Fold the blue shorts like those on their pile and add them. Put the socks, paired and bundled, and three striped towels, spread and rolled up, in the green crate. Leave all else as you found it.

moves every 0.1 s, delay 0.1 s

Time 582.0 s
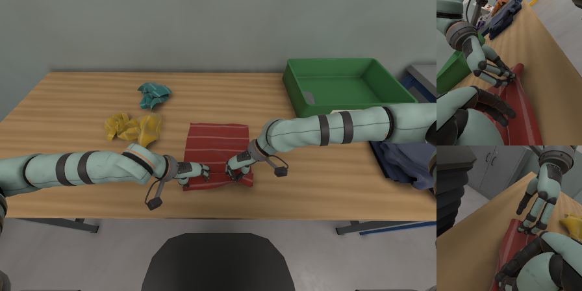C557 R513625302501597475400503507000t510538602i517539604m504543604e601553296 L482622298507600500411506456046t512490604i519432606m503432605e385575278 E500548

R500498500495500500500 L500497497505485498500
R500498500 L502498497505485498500
L506498496505485497500e516552471
L510497496505486496500e542594433
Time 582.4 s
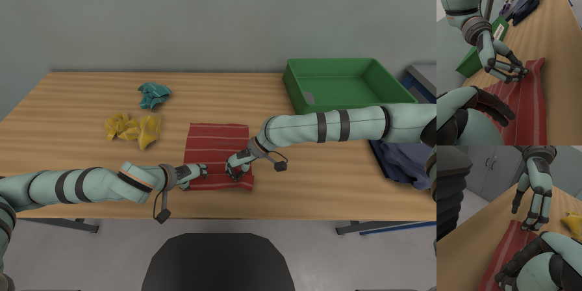C557 R513624302501595469400503507000t510538602i517539604m504543604e600554296 L482621298509599508422512439045t512490604i517433605m503432605e386583273 E500548

Rt505517492 L507499498504486497500e574604403
R500498498t503509496i500493497m499498499 L502502498504484499500e594578397
Rt502501500i501499500m499501501 L504503497504483499500e577540425
Rt502497500i501501500m499502501 L507502498504483499500e546514459
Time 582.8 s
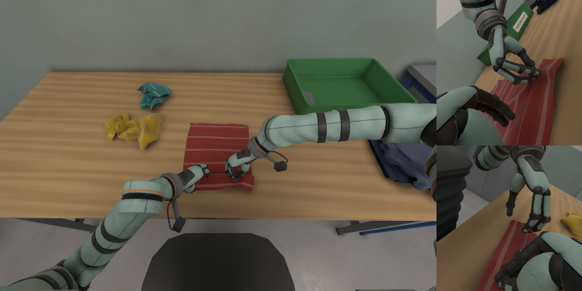C557 R513624302501595469400503507000t510537602i518540605m504543604e600554296 L485621297512598516441520422045t512490604i517433605m503432605e413621238 E500548

L509501499505484498500
Rt501500500m500499500 L509501498505484498500e517502484
Rm500499500 L508501498505484498500e510502492
L507503498504486498500e506501495
